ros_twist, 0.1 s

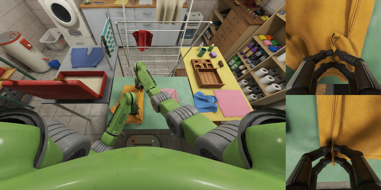R 585 25 843, 0 0 -100, 0 100 0, 0, tips 18 -10 145, 18 6 144, -18 7 144, -18 -9 144. L 339 80 848, 0 0 -100, -1 -100 0, 0, tips 19 9 145, 18 -6 143, -18 -6 144, -18 5 143. Base. Head 0 62. Camera 97 1 1605, 47 0 -88, 0 -100 0

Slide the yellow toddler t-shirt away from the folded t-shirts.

right_twist: {linear: {x: 0.000, y: 0.017, z: 0.002}, angular: {x: 0.00, y: 0.00, z: 0.00}}
right_gripper: {position: 0.014}
right_thumb: {thumb_x: 0.000, thumb_y: -0.041, thumb_z: 0.012}
right_index: {index_x: 0.000, index_y: 0.057, index_z: 0.018}
right_middle: {middle_x: 0.000, middle_y: 0.062, middle_z: 0.022}
right_ring: {ring_x: 0.000, ring_y: -0.056, ring_z: 0.022}
left_twist: {linear: {x: 0.000, y: 0.010, z: 0.002}, angular: {x: 0.00, y: 0.00, z: 0.00}}
left_gripper: {position: 0.014}
left_thumb: {thumb_x: 0.000, thumb_y: 0.041, thumb_z: 0.015}
left_index: {index_x: 0.000, index_y: -0.057, index_z: 0.017}
left_middle: {middle_x: 0.000, middle_y: -0.052, middle_z: 0.018}
left_ring: {ring_x: 0.000, ring_y: 0.050, ring_z: 0.017}
cmd_vel: {linear: {x: 0.000, y: 0.000}, angular: {z: 0.00}}
head: {pan: 0.00, tilt: 0.00}
